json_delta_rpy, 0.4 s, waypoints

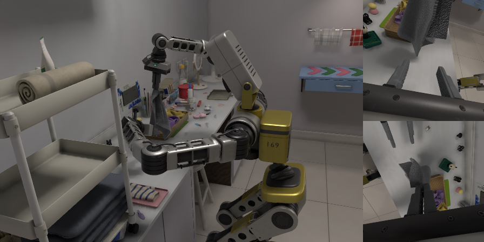R 484 -56 1102, 20 -1 -98, 98 -1 20, 4. L 473 50 913, -5 -86 -51, -100 4 5, 55. Base. Camera -159 1219 1492, 35 -86 -37, -93 -36 -6

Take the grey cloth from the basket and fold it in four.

{"right": {"position": {"x": 0.2, "y": 0.0, "z": 0.0}, "rotation": {"roll": 0.0, "pitch": -0.1, "yaw": 0.1}, "grip": 0.02}, "left": {"position": {"x": 15.2, "y": -27.2, "z": -22.2}, "rotation": {"roll": -6.6, "pitch": 0.6, "yaw": -0.2}, "grip": 0.51}}
